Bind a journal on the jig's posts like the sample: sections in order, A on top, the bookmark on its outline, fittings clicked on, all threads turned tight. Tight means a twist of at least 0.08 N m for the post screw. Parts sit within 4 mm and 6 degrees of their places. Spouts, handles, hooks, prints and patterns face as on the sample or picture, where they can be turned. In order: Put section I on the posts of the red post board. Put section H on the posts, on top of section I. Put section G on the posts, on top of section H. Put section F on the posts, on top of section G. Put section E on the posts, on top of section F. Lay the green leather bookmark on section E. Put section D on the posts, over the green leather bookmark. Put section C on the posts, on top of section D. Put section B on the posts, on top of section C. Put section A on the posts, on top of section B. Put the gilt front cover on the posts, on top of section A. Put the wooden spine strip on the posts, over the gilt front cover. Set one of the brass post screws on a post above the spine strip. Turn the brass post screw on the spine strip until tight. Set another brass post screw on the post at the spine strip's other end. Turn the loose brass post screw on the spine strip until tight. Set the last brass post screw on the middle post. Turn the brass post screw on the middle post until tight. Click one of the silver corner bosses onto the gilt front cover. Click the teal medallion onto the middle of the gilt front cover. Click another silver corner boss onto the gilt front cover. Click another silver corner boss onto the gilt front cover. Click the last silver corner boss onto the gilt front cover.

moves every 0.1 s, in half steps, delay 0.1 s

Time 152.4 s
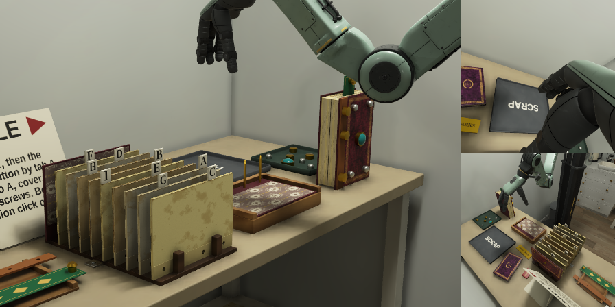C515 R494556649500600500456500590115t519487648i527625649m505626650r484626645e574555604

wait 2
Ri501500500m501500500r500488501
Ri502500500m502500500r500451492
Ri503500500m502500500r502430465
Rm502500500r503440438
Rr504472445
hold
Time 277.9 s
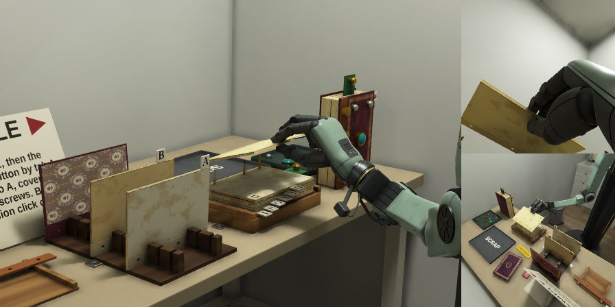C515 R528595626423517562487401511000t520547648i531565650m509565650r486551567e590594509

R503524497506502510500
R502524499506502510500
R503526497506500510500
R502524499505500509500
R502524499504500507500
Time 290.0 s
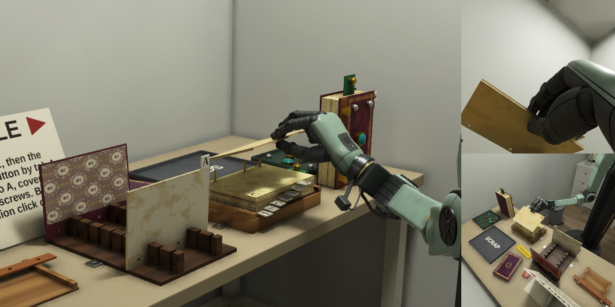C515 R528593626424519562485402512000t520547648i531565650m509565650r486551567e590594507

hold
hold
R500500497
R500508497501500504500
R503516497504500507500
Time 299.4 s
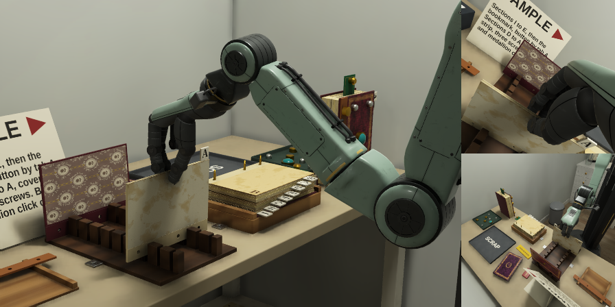C515 R475593570490599508423487563000t520547648i531565650m508566650r487548576e567590515

R523432536r500501497
R540440556r500501497
R555454571500500500500
R565472579t503523491r500501497
R567488582
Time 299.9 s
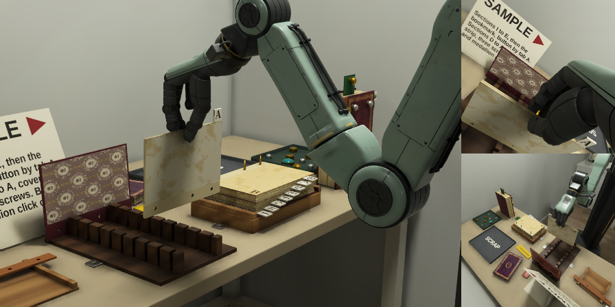C515 R485576584490599507423488563000t519547648i531565650m508566650r486549571e561586528

R566494583
R566496583r500502498
R567496582
R567496582
R565496573507500505500
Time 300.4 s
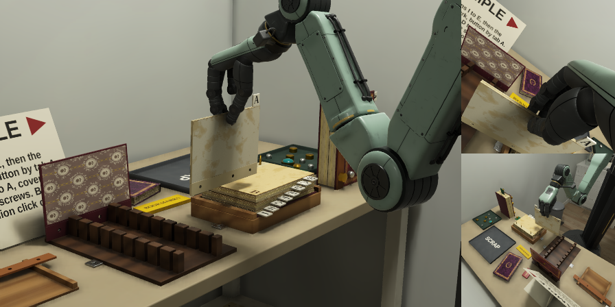C515 R503575606490599507423488563000t519547648i531565650m508566650r486552567e568584540

R559496557512500514500
R550498534518502521500
R536500511522502526500
R527504501523500527500
R523508499523500527500
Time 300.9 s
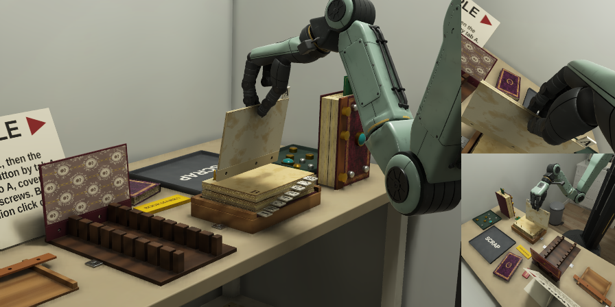C515 R516574618473594521427466559000t519547648i531565650m508566650r486552567e580589531

R523512499523500527500
R524514500523500527500
R523516502523500527500
R520518502523500527500
R518520503522500529500
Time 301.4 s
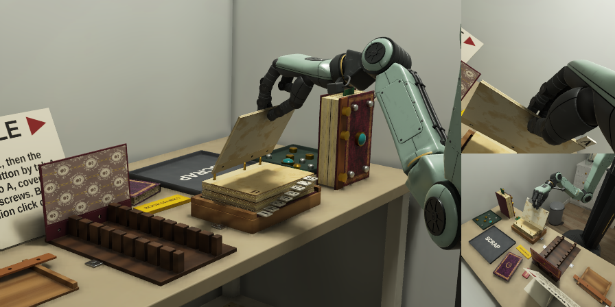C515 R521576619453580538438439550000t519547648i531565650m508566650r486552567e588593514

R517522504522500529500
R515524505521502524500
R514522507520502523500
R511522507517500523500
R508524506515500521500
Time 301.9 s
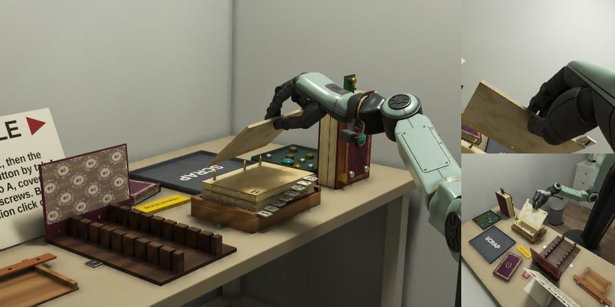C515 R525581621436556552456417535000t519547648i531565650m508566650r486552567e591594501

R507522508517500520500
R508522509517500520500
R506524510517500520500
R505526512518500521500
R506530513517500520500
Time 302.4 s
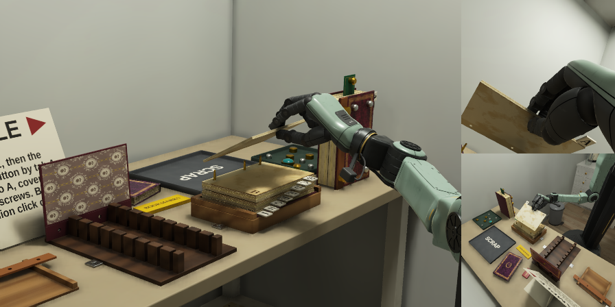C515 R527587623427534559473406522000t519547648i531565650m508566650r486552567e591594501

R506534513512500514500
R505526512507500508500
R502512506
hold
R499500498500500500500
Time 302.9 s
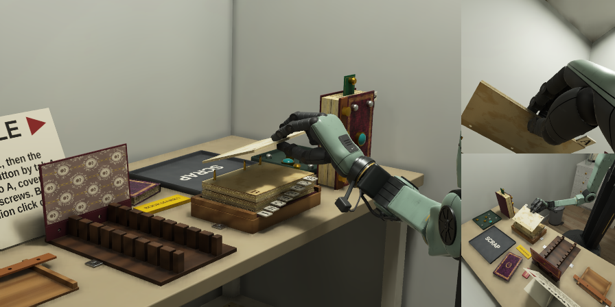C515 R528593626424520562485402513000t519547648i531565650m508566650r486552567e590594508

hold
hold
R502508499501500504500
R503516497505500509500
R503520497506502510500
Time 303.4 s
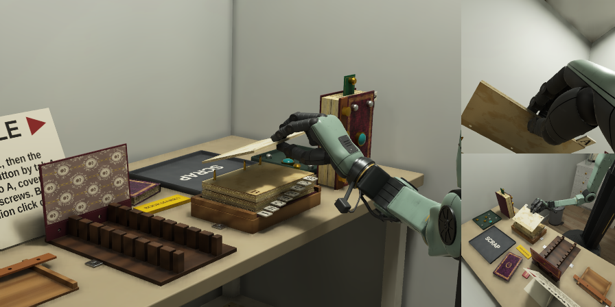C515 R528594626424519562486402512000t519547648i531565650m508566650r486552567e590594508

R503522497505502509500
R502522496505500509500
R502522496506500510500
R503522497506500510500
R503524497505502509500
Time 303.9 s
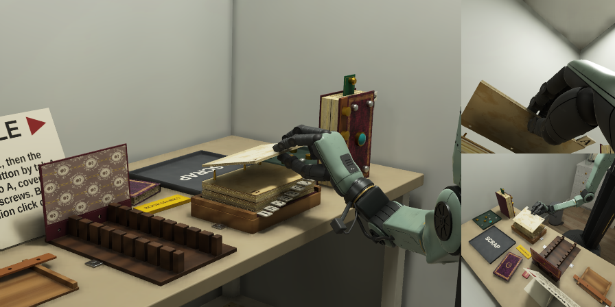C515 R529600625423507564496400506000t519547648i531565650m508566650r486552567e589593513

R502522499504502507500
R502522499502500506500
R500520500503500503500
R500518500501500502500
R500518500501500502500
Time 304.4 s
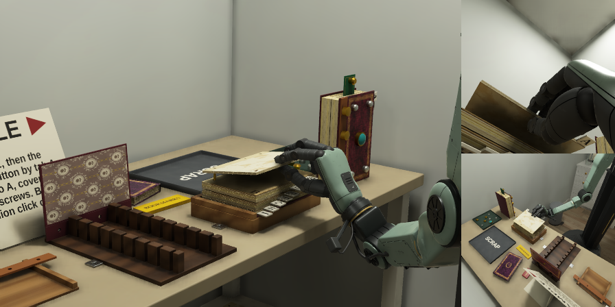C515 R529605625424500565502400503000t519547648i531565650m508566650r486552567e588593518

R500514500
R500508500
hold
hold
hold
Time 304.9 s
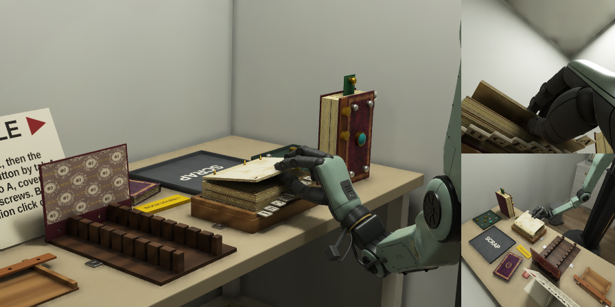C515 R529609625424500565503400503000t519547648i531565650m508566650r486552567e588592520

Rt501512496i498494498m499494497
Rt501500500i500499500m500499500
Rt500499500i500501500m500501500
hold
Rt500500499i500501499m500501499
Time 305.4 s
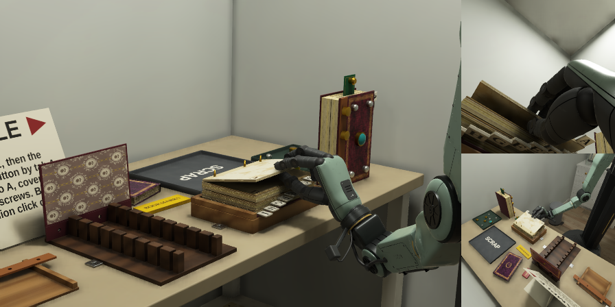C515 R529608625424500565503400503002t519545648i532566651m508567650r486552567e588592520

Rt500500499i500501500m500501500
Rt500498500i500503500m500503500
Rt500497500
R500502500499498498500
R500506500496498493500
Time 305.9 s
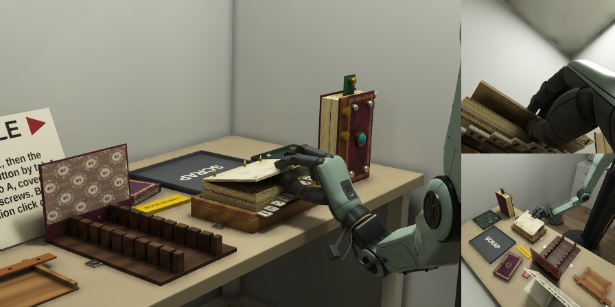C515 R529608625424500565503400503006t519544648i531569650m508570650r486552567e588592520

R500506500497498487500
R502506499495498485500t500497501
R502502499493498485500t500495502
R499494498489500484500
R502488499486500483500
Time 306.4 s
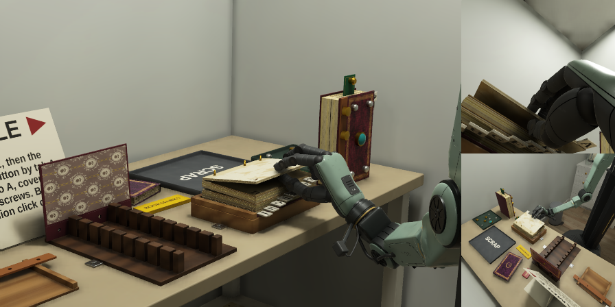C515 R529609624423512563490401508007t520544648i531570650m508571650r486552567e589593513

R508488493486500483500t500496501
R515492490488502486500
R521494485493502492500
R517484483493500492500t500500499
R507464486488498486500t500502499
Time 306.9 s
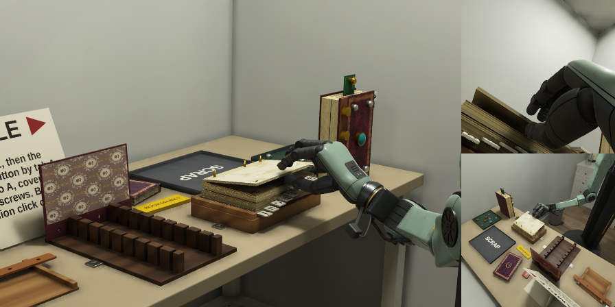C515 R532608622426528561479404518012t519539649i531570650m508571650r486552567e591594505

R501448492485500479500t500503500i500501500r500498505
R489450491485500479500r500496508
R474458485484500482500t500501500i499501500r500497509
R463466482486500483500r500499507
R460466481486500483500r500500505
